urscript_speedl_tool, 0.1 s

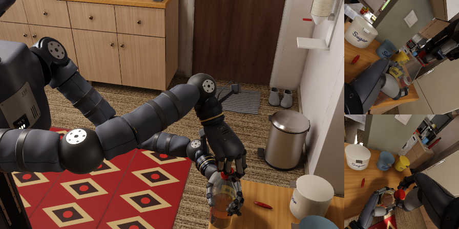R 143 612 621, 0 100 0, 58 0 -81, 28, tips 15 24 124, 24 65 125, 6 68 126, -10 40 66, -21 39 60. L 135 711 594, -24 7 -97, -97 0 24, 33, tips 14 -18 123, 21 -69 124, 4 -64 125, -13 -69 121, -27 -92 108. Camera 1714, 0 58 82, 100 0 0

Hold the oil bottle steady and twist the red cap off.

speedl(in_tool([0.003, 0.001, -0.004, -0.01, 0.00, -0.29]), a=5) # right
rq_move(225) # right
set_thumb([0.004, 0.056, -0.009]) # right
set_index([0.000, 0.000, 0.000]) # right
set_middle([0.000, -0.030, -0.012]) # right
set_ring([0.000, 0.000, -0.010]) # right
set_little([-0.001, 0.000, -0.011]) # right
speedl(in_tool([0.000, 0.000, 0.000, 0.00, 0.00, 0.00]), a=5) # left
rq_move(207) # left
set_thumb([0.000, 0.000, 0.000]) # left
set_index([0.000, 0.000, 0.000]) # left
set_middle([0.000, 0.000, 0.000]) # left
set_ring([0.000, 0.000, 0.000]) # left
set_little([0.000, 0.000, 0.000]) # left
